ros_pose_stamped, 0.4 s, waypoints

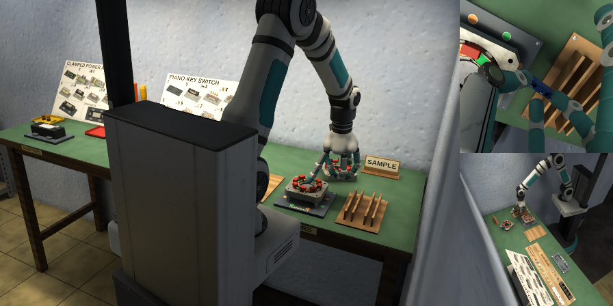R 558 -22 99, 7 -1 -100, -26 -96 -1, 25, tips 0 -21 146, 89 -29 145, 13 21 147, -10 13 143, -95 -31 143. Base. Camera -499 -435 644, 72 57 -40, 63 -78 0
pose: {position: {x: 0.5577, y: -0.0219, z: 0.0990}, orientation: {x: 0.990, y: -0.133, z: 0.036, w: 0.002}}
gripper: {position: 0.0253}
thumb: {thumb_x: 0.0000, thumb_y: -0.0208, thumb_z: 0.1462}
index: {index_x: 0.0888, index_y: -0.0288, index_z: 0.1451}
middle: {middle_x: 0.0134, middle_y: 0.0205, middle_z: 0.1470}
ring: {ring_x: -0.0098, ring_y: 0.0135, ring_z: 0.1432}
little: {little_x: -0.0951, little_y: -0.0311, little_z: 0.1430}
base: {forward: 0.0000, left: 0.0000, turn_left: 0.000}

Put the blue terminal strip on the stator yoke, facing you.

pose: {position: {x: 0.4733, y: 0.0247, z: 0.0996}, orientation: {x: 0.998, y: -0.049, z: 0.033, w: 0.001}}
gripper: {position: 0.0106}
thumb: {thumb_x: 0.0000, thumb_y: -0.0142, thumb_z: 0.1423}
index: {index_x: 0.0889, index_y: -0.0288, index_z: 0.1450}
middle: {middle_x: 0.0092, middle_y: 0.0105, middle_z: 0.1427}
ring: {ring_x: -0.0096, ring_y: 0.0132, ring_z: 0.1430}
little: {little_x: -0.0998, little_y: -0.0325, little_z: 0.1394}
base: {forward: -0.0001, left: 0.0004, turn_left: 0.000}
